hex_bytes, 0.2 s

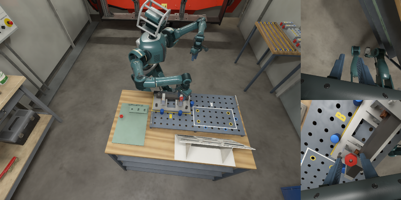R 217 905 654, 0 100 0, -64 0 77, 42. L 384 887 1086, 0 100 0, -76 0 -64, 30. Base. Camera 1915, -2 82 57, 100 3 0

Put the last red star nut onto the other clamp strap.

94A8D07398008006669DD800800800800800800BAE800800800
